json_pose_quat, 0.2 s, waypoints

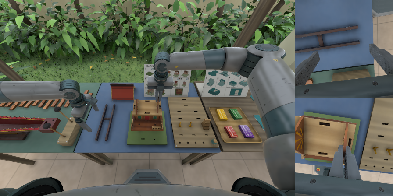R 550 -65 1036, 0 0 -100, -1 -100 0, 5. L 455 333 963, 0 0 -100, -100 1 0, 128. Base. Head 0 50. Camera 133 2 1552, 64 0 -77, 0 -100 0
{"right": {"position": [0.550, -0.065, 1.036], "rotation": [0.001, 1.000, -0.006, 0.001], "gripper": 0.005}, "left": {"position": [0.455, 0.333, 0.963], "rotation": [0.000, 0.705, -0.709, 0.000], "gripper": 0.128}, "base": [0.000, 0.000, 0.000], "head": [0.000, 0.872]}

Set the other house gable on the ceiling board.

{"right": {"position": [0.550, -0.065, 1.032], "rotation": [0.001, 1.000, -0.002, 0.000], "gripper": 0.000}, "left": {"rotation": [0.000, 0.705, -0.709, -0.001]}}
